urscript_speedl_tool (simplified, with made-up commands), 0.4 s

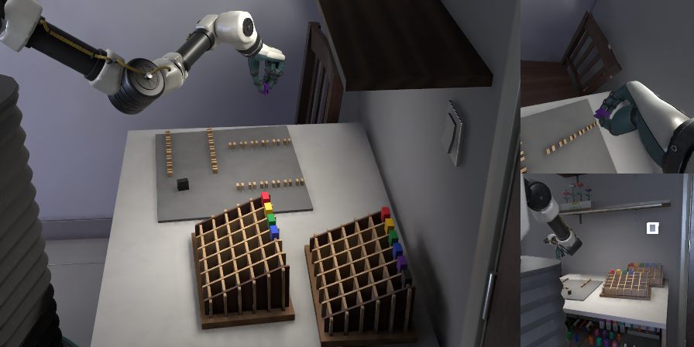R 3 892 1867, 3 100 3, 68 -4 73, 9, tips 15 34 124, 23 57 125, 6 58 125, -10 42 56, -22 42 51. Base. Camera 1067, -1 53 85, 100 1 0

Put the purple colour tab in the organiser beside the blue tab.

speedl(in_tool([-0.005, -0.005, -0.003, 0.00, 0.00, 0.00]), a=5)
rq_move(255)
set_thumb([0.000, 0.000, 0.000])
set_index([0.000, 0.000, 0.000])
set_middle([0.000, 0.000, 0.000])
set_ring([0.000, 0.000, 0.000])
set_little([0.000, 0.000, 0.000])
set_base([-0.071, 0.003, -0.456])
